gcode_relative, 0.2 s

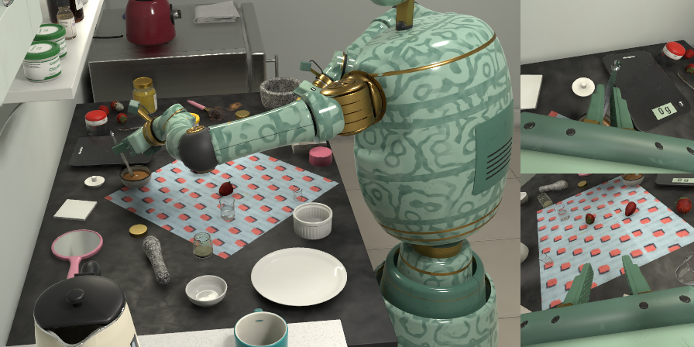R 432 32 106, 22 80 -56, 97 -26 0, 44. L 706 382 95, 84 21 -50, 24 -97 0, 11. Base. Camera -745 1470 1016, 58 -65 -49, -76 -65 -3

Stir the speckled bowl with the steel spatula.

T2 G91 G1 X-6.3 Y14.3 Z-0.2 A0.0 B0.0 C0.0 S6.6
